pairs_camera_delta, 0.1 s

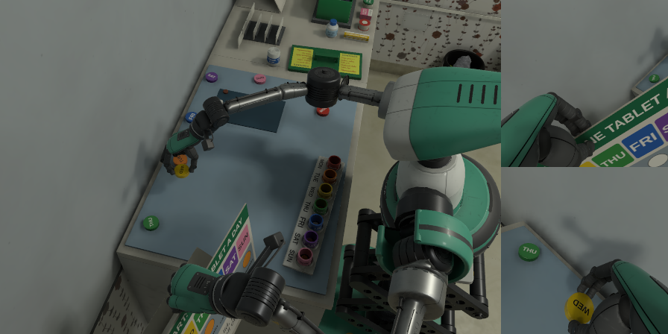R -198 5 1354, -2 71 70, -100 0 -3, 38, tips 16 21 124, 24 73 125, 6 73 125, -10 41 57, -22 41 52. L -100 231 837, -15 55 82, 89 44 -14, 0, tips 14 -39 124, 23 -53 125, 5 -53 124, -10 -43 56, -22 -42 51. Base. Camera 1172, 2 -61 -79

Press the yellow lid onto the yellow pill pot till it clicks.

R: position x=+37 y=+1 z=-4 rotation rx=+1.3 ry=-6.1 rz=-7.9 grip=-15 thumb thumb_x=+1 thumb_y=+14 thumb_z=-3 index index_x=-1 index_y=-7 index_z=-1 middle middle_x=+0 middle_y=-6 middle_z=-2 ring ring_x=-1 ring_y=+1 ring_z=-1 little little_x=+0 little_y=+1 little_z=-1 | L: position x=+1 y=-1 z=-1 rotation rx=+0.0 ry=-0.1 rz=+0.0 thumb thumb_x=+0 thumb_y=-11 thumb_z=-4 index index_x=+0 index_y=+6 index_z=-3 middle middle_x=+0 middle_y=+7 middle_z=-4 ring ring_x=+0 ring_y=+0 ring_z=+0 little little_x=+0 little_y=+0 little_z=+0 | base forward=+0 left=+0 turn_left=+0.0
